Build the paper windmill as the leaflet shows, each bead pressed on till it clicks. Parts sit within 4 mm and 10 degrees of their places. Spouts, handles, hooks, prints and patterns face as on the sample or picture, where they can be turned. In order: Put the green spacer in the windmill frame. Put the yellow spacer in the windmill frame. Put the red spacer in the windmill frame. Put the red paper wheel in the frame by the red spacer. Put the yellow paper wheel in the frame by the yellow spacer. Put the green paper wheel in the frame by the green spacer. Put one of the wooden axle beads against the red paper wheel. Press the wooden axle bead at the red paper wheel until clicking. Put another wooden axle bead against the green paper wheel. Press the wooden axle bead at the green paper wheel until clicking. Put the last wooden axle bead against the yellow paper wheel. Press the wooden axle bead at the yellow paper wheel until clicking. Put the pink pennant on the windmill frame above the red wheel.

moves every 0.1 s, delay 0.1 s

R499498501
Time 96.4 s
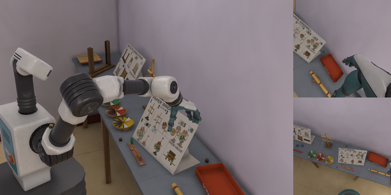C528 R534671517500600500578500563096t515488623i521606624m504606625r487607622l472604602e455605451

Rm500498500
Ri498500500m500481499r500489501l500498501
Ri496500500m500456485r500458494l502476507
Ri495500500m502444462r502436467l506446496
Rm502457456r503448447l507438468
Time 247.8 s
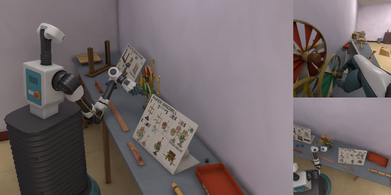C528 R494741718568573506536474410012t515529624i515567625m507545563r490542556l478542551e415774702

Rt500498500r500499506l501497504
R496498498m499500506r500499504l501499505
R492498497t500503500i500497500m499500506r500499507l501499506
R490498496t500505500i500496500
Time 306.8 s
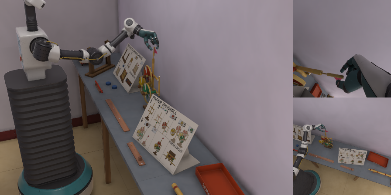C528 R512672740530559425594492532014t515527625i515567625m507544574r490540566l478539560e416688745

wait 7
R499492501
R498485501
R497476501
R494473503t500498500i500502500
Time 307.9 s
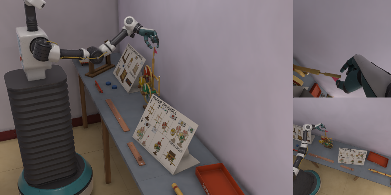C528 R512669740530559425594492532014t515526625i515567625m507544574r490540566l478539560e416686745

R487475508
R478482515
R469490522
R465494525
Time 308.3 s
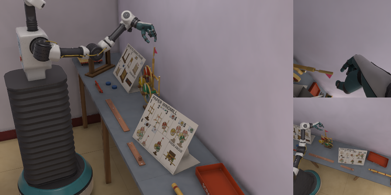C528 R507661744530559425594492532017t515525625i515569625m507544574r490540566l478539560e416682748

R471496520
R481495512
R491497505
hold
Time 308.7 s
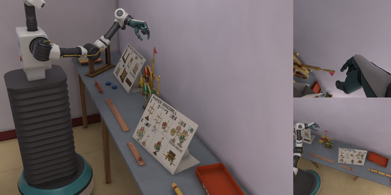C528 R497659751530559425594492532017t515524625i515569625m507544574r490540566l478539560e410684754

hold
hold
hold
hold
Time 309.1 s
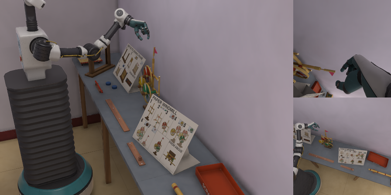C528 R497659751530559425594492532017t515524625i515569625m507544574r490540566l478539560e410684755

R497496502t500502500i500499500
R499495502
R508494499500500501500
R520495493500499502500
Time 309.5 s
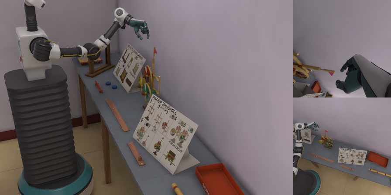C528 R497659752530559425594492532015t515526625i515568625m507544574r490540566l478539560e410683755

R532496482501499503500
R539499473501498504500
R531504472500498504500
R517510476500498504500
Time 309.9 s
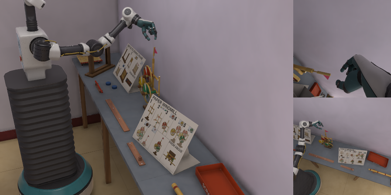C528 R511658744528561426594497533015t515526625i515568625m507544574r490540566l478539560e416676748

R504515488
R498515496
R497509501
hold
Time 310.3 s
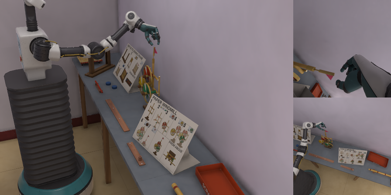C528 R513665739527562426594500535015t515526625i515568625m507544574r490540566l478539560e419678744

R498498500
hold
hold
R498502500
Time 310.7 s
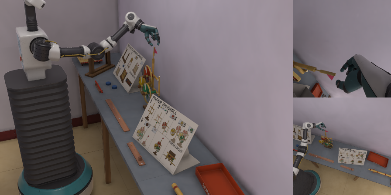C528 R513665739527562426594500535015t515526625i515568625m507544574r490540566l478539560e419679744

R498506501
R497510501
R497511502
R497511501
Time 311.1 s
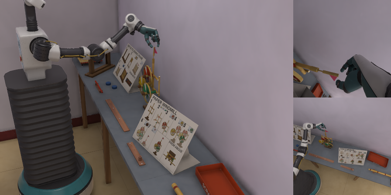C528 R513668739527562426594500535015t515526625i515568625m507544574r490540566l478539560e418681744

R497509501
R498504501
hold
hold
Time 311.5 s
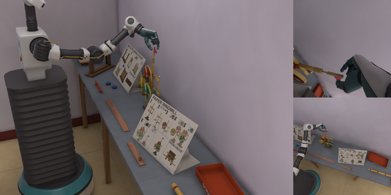C528 R513672739527562426594500535015t515526625i515568625m507544574r490540566l478539560e417685744

hold
R498499500
Rt500504500i500495500
Rt500503499i500498499r500500499l501500499
Rt500504500i500496500r499500500l501500500
Ri500498500r500500499l501500499
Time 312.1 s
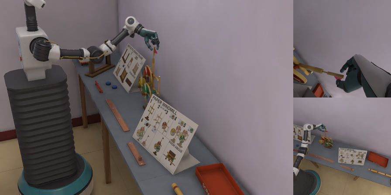C528 R513672739527562426594500535011t515529625i515565625m507544574r490540566l478539560e417685744

Rt500501500r500500501l500501500
Rt500502500i500498500r500501500
Rt500505500i500495500
hold
Rt500505500i501495500l500499500
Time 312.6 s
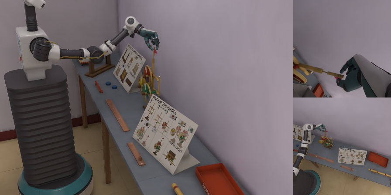C528 R513672739527562426594500535006t515532624i515562625m507544574r490540566l479540559e417685744

Rt500501500i500499500
Rt500502499i500498499m500500499r500500499l500500499
Rt500503499i500497499
Rm500500498r500500498l501501498
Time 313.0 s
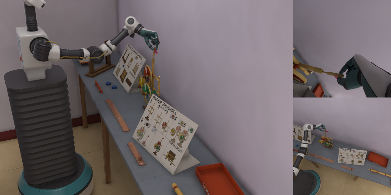C528 R513672739527562426594500535001t515535625i516559625m507544574r490541565l478539559e417685744

hold
hold
hold
R495498501
R493497502
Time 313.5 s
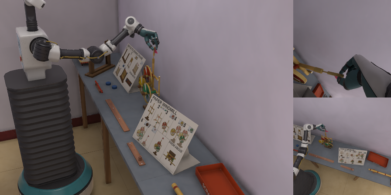C528 R513672739527562426594500535000t515536624i516558625m507544572r490541564l479540557e417685744

R492497503
R492497503
hold
hold
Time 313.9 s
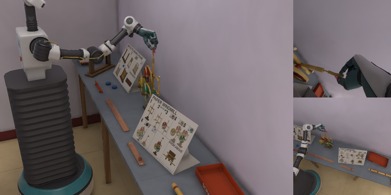C528 R511672740528562426594499535000t515536624i516558625m507544572r490541564l479540557e416686745

R498498500
hold
hold
Rt500501500i500499500
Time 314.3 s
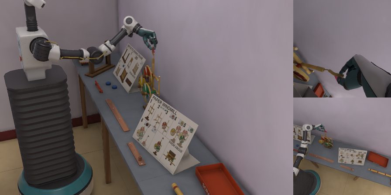C528 R510672740527562426594500535000t515536624i516558625m507544572r490541564l479540557e416686745

Rt501500500i500499500
Rt500498500i500502500
Rt500498500i500502500
hold
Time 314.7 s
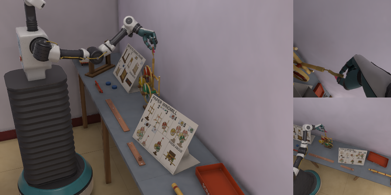C528 R510672740527562426594500535001t515535624i516558625m507544572r490541564l479540557e416686745

Rt500499500m500500501r500500501
R499498500t500499500l500500501
R500498500t500499500i500501500m500500502r500500502
Rl500500501
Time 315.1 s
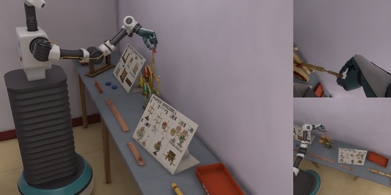C528 R510672740527562426594500535004t515534624i516560625m507544573r490541564l479540558e416686745

R500498501l500499501
R501498501
hold
R500498501
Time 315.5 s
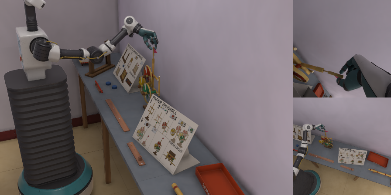C528 R511672740527562426594500535005t515533624i516561625m507544574r490541566l479539559e417686745

R500498501
R500498501
R500498501
R500498501
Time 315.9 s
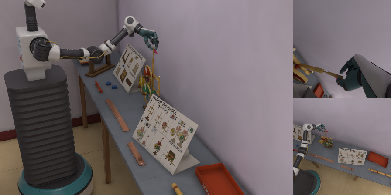C528 R512672740527562426594500534005t515533624i516561625m507544574r490541566l479539559e417685744

hold
R499498501
R499498501
hold
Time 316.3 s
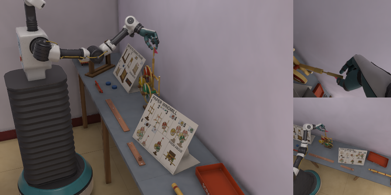C528 R512672740527562426594500535005t515533624i516561625m507544574r490541566l479539559e417684744

hold
Rt500493500i499507500
hold
hold
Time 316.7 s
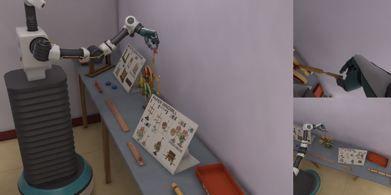C528 R513672740527562426594500535009t515530624i516564625m507544574r490541566l479539559e417684744

hold
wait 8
R499498499
R499499498t500504500i500496500
R499499498t500503500i500497500m500499499
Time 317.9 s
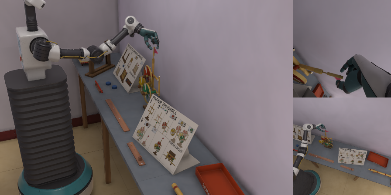C528 R513672740527562426594500535015t515526624i515567625m507544574r490541566l479539559e417684744

R498500498t500504500i500496500m500499500
hold
Rt500504500i501495500
Rt500505500i501495500
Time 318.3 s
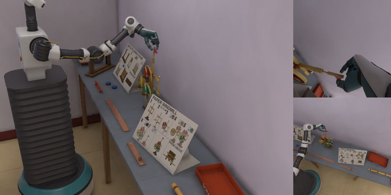C528 R513672739527562426594500535009t515530624i515564626m507543574r490541566l479539559e417685744

Ri501494500
Rt500505500i500495500
Rt500501499i500498499
Rt500502499i500498499m500500499r500500499l500500499
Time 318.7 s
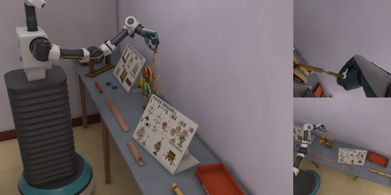C528 R513672739527562426594500535001t515535625i516558626m507543574r490541566l479539559e417685744

Rt500503499i500497499
Rm500500498r500500498
Rl501501499
hold
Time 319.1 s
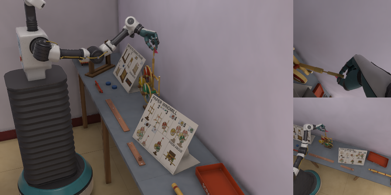C528 R513672739527562426594500535000t515535624i516557625m507543573r490540565l478539558e417685744

hold
R497497502500503500500
R495497503500506500500
R493496503500507500500
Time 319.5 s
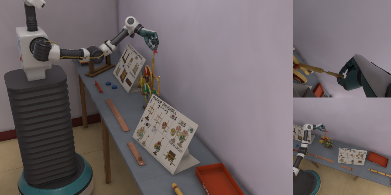C528 R512672739526562426594500533000t515535624i516557626m507543572r490541564l479540558e417685744

R493497503500506500500
R495497502500504499500
hold
hold
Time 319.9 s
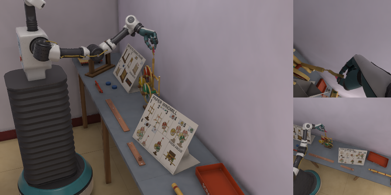C528 R510672740520562424597499526000t515535624i516557626m507543572r490541564l479540558e417682745

hold
hold
Rt500501500i500499500
Rt499500500i500499500
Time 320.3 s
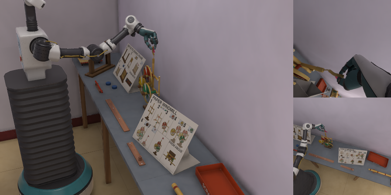C528 R511672740520562424597499525000t515535624i516557626m507543572r490541564l479540558e417682745

Rt500498500i500502500
Rt500497500i500503500
hold
Rt500499500i499503500m500500501r500500501
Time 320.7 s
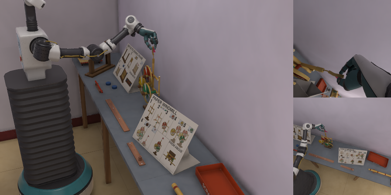C528 R511672740520562424597499525003t515534624i516558626m507543572r490541564l479540558e417682745

Rl500500501
Rm500500502r500500502
R499498500
Rl500499501
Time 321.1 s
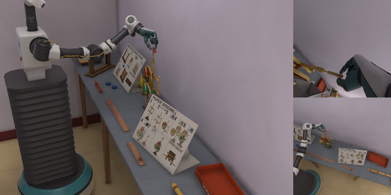C528 R511672740520562424597499525005t515532624i515561626m507543573r490540565l479540558e417682745

R500498500
R501498500
R501498500
R500498500m499500500
